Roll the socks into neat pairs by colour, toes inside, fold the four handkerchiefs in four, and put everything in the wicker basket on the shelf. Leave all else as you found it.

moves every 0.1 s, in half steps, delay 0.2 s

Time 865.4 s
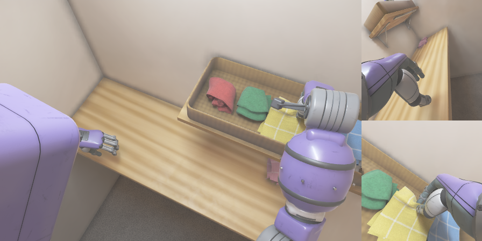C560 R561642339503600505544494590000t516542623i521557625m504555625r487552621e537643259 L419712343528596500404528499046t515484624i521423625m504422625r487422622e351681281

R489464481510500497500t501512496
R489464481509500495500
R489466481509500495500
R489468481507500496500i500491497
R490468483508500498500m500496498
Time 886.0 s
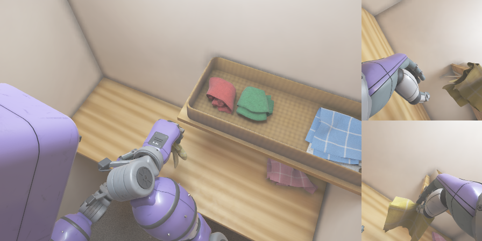C560 R478658330514594532537465586000t516542623i522556625m504553625r487550621e503676261 L455703331597483520520500402031t515476624i521430625m504430625r487429622e380688239

hold
L508490507501504497500i500499500r500501500
L520482514501508493500t500496500i500502500m500501500
L524478519501512493500t500499500i500501500r500501500
L523478517501512493500t500495500i500502500r500502500
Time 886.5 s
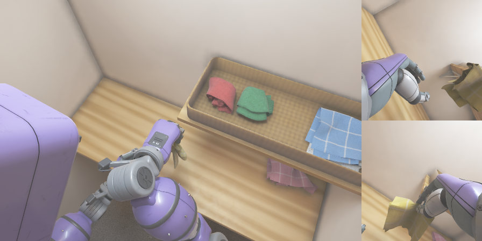C560 R478658330514594532537465586000t516542623i522556625m504553625r487550621e503676261 L456701332597481518518500402031t515476624i521430625m504430625r487430622e380688239

L521478518502512492500t500500501m500502500r500501500
L525478516501510490500t500495499i500502500
L525480511501508493500t500502500i500501500m500501500
L525482504501506493500
L526482501501506493500i500499500
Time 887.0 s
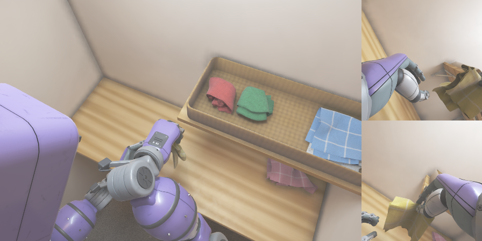C560 R478658330514594532537465586000t516542623i522556625m504553625r487550621e503676261 L463695336596474508508500400024t515471624i521433625m504432625r487431622e379691250

L526482501500506491500
L524482502500504491500
L523486501501504493500
L516490500
hold
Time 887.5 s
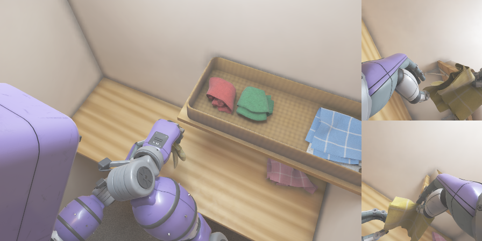C560 R478658330514594532537465586000t516542623i522556625m504553625r487550621e503676261 L469691337594467503504500400027t515474624i521432625m504432625r487431622e383692253

hold
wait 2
L510496501t500498500r500501500
L519492501t501494499i500503500m500502500
L523490501t500499500i500500501m500501500
L523490501t500494499i500503500m500502500r500503500
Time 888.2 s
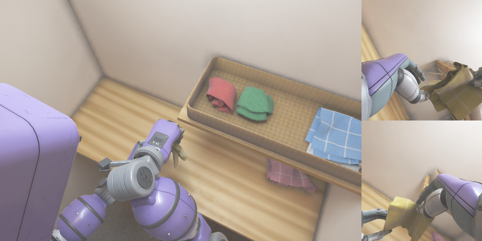C560 R478658330514594532537465586000t516542623i522556625m504553625r487550621e503676261 L471690337594467503503500400027t515474624i521432625m504432625r487432622e384692254

L517490502t500500501m500502500r500502500
L510490501t500498500i500503499m500501500r500504500
L506492499499500498500t501492498i500506498m500503499e496500505
L505492497t500499500i500499500m500500501e496500505
L502496499t500494499i500503500m500502500r500504500e497500502
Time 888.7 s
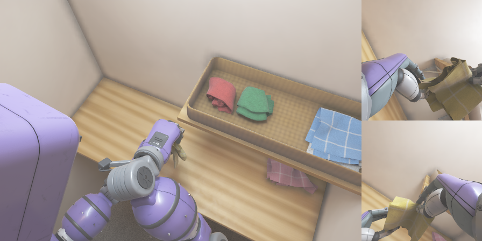C560 R478658330514594532537465586000t516542623i522556625m504553625r487550621e503676261 L476687337594467503503500400020t515470624i521435625m504435625r487435622e387692254

Lt499504501i500498501r500501500
Lt500499500r500503500
Lt500504501i500500501m500501500r500498500
hold
Li500501500
Lt500498500i500503500m500502500r500502500
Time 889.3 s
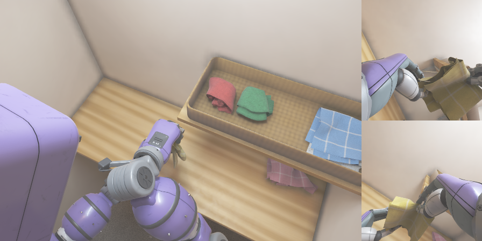C560 R478658330514594532537465586000t516542623i522556625m504553625r487550621e503676261 L476686337594466503503500400015t515467624i521437626m504437625r487438622e387692255

Lt500497499i500503499m500501500r500506500
Lt500491497i500505498m500502499r500506500
Lt500499500i500501500m500501500r500502500
Lt500495499i500503499m500502499r500503500
Lt501491498i500506499m500503499
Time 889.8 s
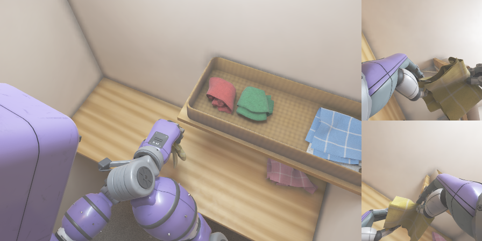C560 R478658330514594532537465586000t516542623i522556625m504553625r487550621e503675261 L476686337594466503503500400008t515463623i521441624m504439625r487442622e387692255

Lt501487495i500508497m500504498
Li500506498
Lt501491497i499506498m500503500r500501500
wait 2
Lt501491497i500508498m500502500r500502500
L498500501501500502500m500503499
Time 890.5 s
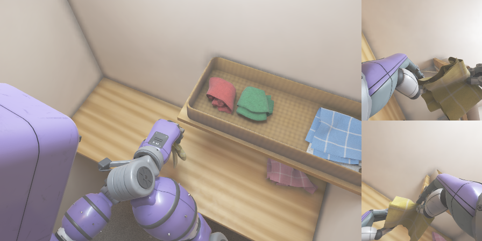C560 R478658330514594532537465586000t516542623i522556625m504553625r487550621e503675261 L476686337594466503503500400000t515458622i520444624m504443624r487445622e387692255

L492506502500500509500t501490496
L485510506499500514500i499509497r500502500
L479514507499500519500t501489496e465500508
L480514509499500519500e466498510
L487508505500500512500m500503499
hold
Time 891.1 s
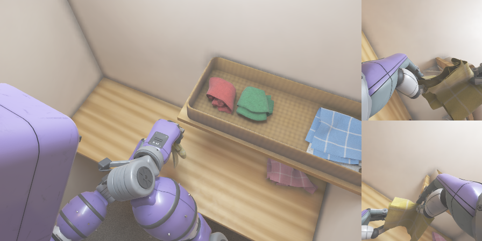C560 R478658330514594532537465586000t516542623i522556625m504553625r487550621e503676261 L474688338597474503503500400000t515458622i521444625m504445624r487448622e382692256

L500502500
hold
hold
hold
hold
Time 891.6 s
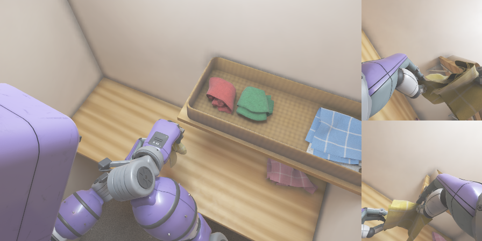C560 R478658330514594532537465586000t516542623i522556625m504553625r487550621e503676261 L472690338598479503503500400000t515458622i520444625m504445624r487448622e379692257

hold
hold
hold
hold
hold
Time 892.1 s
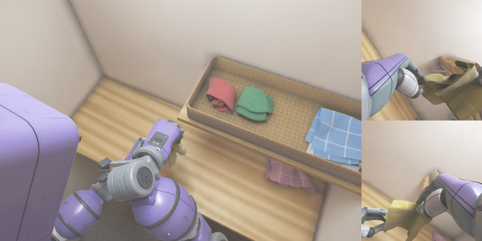C560 R478658330514594532537465586000t516542623i522556625m504553625r487550621e503675261 L472690338598479503503500400000t515458622i520444625m504445624r487448622e379692257

hold
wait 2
R515510494498494501500
R530520488497488499500
R539524483497484499500 L500500500
R539524480497484502500
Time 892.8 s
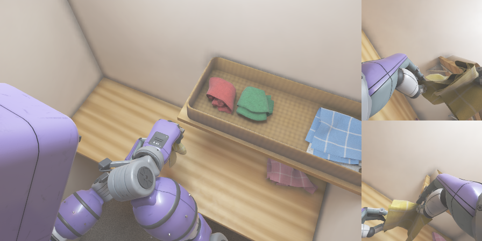C560 R480659330512594531535466588000t516542623i522556625m504553625r487550621e506677257 L472690338598479503503500400000t515458622i520444625m504445624r487448622e379692257

R538524481497484502500
R537526484497484502500
R533532486497484502500
R531538490496484500500
R529544491496484500500
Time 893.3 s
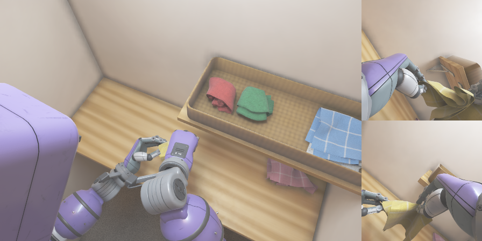C560 R489666325507595530522469593000t516542623i522556625m504553625r487550621e515678242 L472690338598479503503500400000t515458622i520444625m504445624r487448622e379692257

R527544491496484500500
R529544491496484500500
R527542491496484500500
R518528495t500508497i499494498m500499499r500502501
R505510497498496501500t499500499i499499499m500503500r500506501
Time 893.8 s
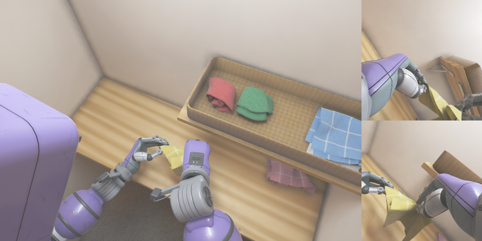C560 R496676323503596527510473596000t516542623i522556625m504553625r487550621e521677230 L472690338598479503503500400000t515458622i520444625m504445624r487448622e379692257

Rt499494501i499502500m500506501r500509500
Rt499493501i499503500
Rt500493502i500503501
Rt500495501i500504501m500503500r500503500
Rt500495500i500505500m500505500r500505500
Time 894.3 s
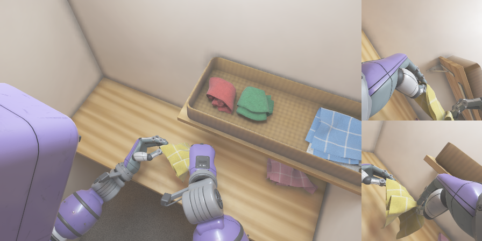C560 R498679322502597526505474596007t515536624i521558625m504558625r487558621e523676226 L472690338598479503503500400000t515458622i520444625m504445624r487448622e379692257

hold
Ri500502500
Rt500498500i500502500m500502500r500502500
Rt500495500i500504500m500504500r500504500
hold
